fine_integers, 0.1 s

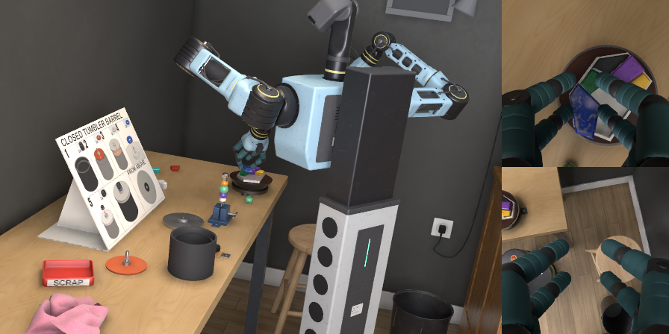R 363 -386 332, 47 25 -85, 47 -88 0, 29, tips 19 -23 131, 19 22 131, -19 23 131, -19 -23 131. L 388 -5 99, 51 -13 -85, -28 -96 -1, 17, tips 19 17 131, 19 -17 131, -19 -20 132, -19 20 132. Base. Camera -1195 1361 719, 72 -63 -29, -63 -77 12
36335,-38617,33180,-28111,-7029,-8098,2885,1858,-2258,13102,1857,2247,13087,-1857,2313,13104,-1857,-2311,13109,38806,-533,9912,29325,-4186,8378,1703,1860,1667,13111,1857,-1655,13117,-1857,-1970,13162,-1857,2000,13181,0,0,0

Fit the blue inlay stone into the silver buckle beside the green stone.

36328,-38649,33165,-28122,-7035,-8095,2917,1858,-2261,13099,1857,2330,13118,-1857,2320,13099,-1857,-2314,13103,38814,-692,9512,29039,-4594,8319,1722,1860,1678,13115,1857,-1670,13123,-1857,80,12361,-1857,-48,12380,7,-6,-4
